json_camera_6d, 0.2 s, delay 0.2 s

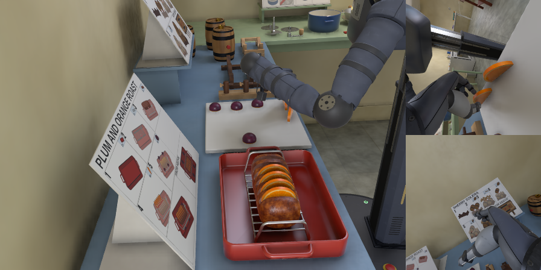R 144 -575 1312, -51 71 -48, -83 -27 48, 96, tips 15 -12 123, 21 106 124, 4 106 125, -13 107 122, -28 104 102. L 286 -133 1288, 16 40 90, -99 9 14, 11, tips 15 -28 124, 15 -65 126, 7 -44 74, -10 -40 66, -21 -39 59. Base. Camera 591, -6 -87 -50
{"right": {"position": [0.144, -0.575, 1.312], "rotation": [-0.215, -0.644, -0.734, -0.832, -0.273, 0.482], "gripper": 0.096, "thumb": [0.015, -0.012, 0.123], "index": [0.021, 0.106, 0.124], "middle": [0.004, 0.106, 0.125], "ring": [-0.013, 0.107, 0.122], "little": [-0.028, 0.104, 0.102]}, "left": {"position": [0.286, -0.133, 1.288], "rotation": [0.023, 0.911, -0.412, -0.986, 0.088, 0.140], "gripper": 0.011, "thumb": [0.015, -0.028, 0.124], "index": [0.015, -0.065, 0.126], "middle": [0.007, -0.044, 0.074], "ring": [-0.010, -0.040, 0.066], "little": [-0.021, -0.039, 0.059]}, "base": [0.000, 0.000, 0.000]}

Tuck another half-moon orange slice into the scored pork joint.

{"right": {"position": [0.144, -0.575, 1.312], "rotation": [-0.214, -0.644, -0.734, -0.832, -0.273, 0.482], "gripper": 0.096, "thumb": [0.015, -0.012, 0.123], "index": [0.021, 0.106, 0.124], "middle": [0.004, 0.106, 0.125], "ring": [-0.013, 0.107, 0.122], "little": [-0.028, 0.104, 0.102]}, "left": {"position": [0.286, -0.133, 1.288], "rotation": [0.022, 0.911, -0.413, -0.986, 0.087, 0.139], "gripper": 0.003, "thumb": [0.015, -0.033, 0.124], "index": [0.015, -0.059, 0.126], "middle": [0.007, -0.044, 0.073], "ring": [-0.010, -0.040, 0.066], "little": [-0.021, -0.039, 0.059]}, "base": [0.000, 0.000, 0.000]}
